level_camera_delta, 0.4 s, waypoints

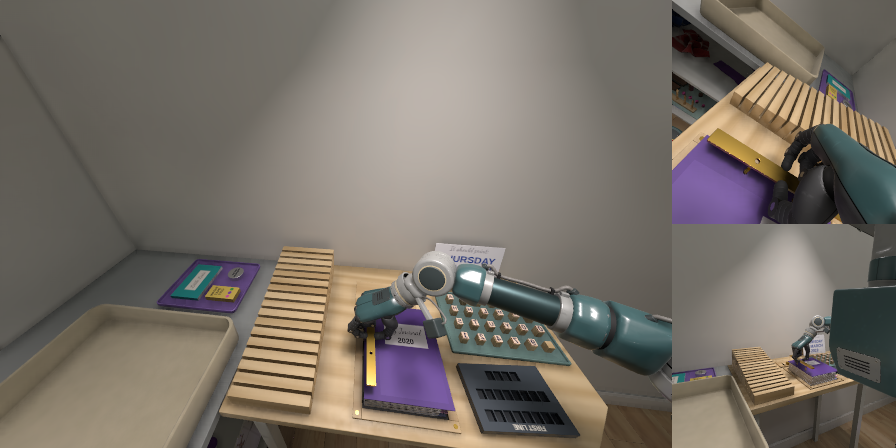R 77 499 289, -1 100 -5, -99 0 12, 6, tips 19 32 107, 20 60 108, 6 45 62, -10 43 56, -22 41 51. Base. Camera 578, 0 55 84, 100 0 0

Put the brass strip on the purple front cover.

R503509498498500500494t501514492i501485491m500500500r500500500l501499501
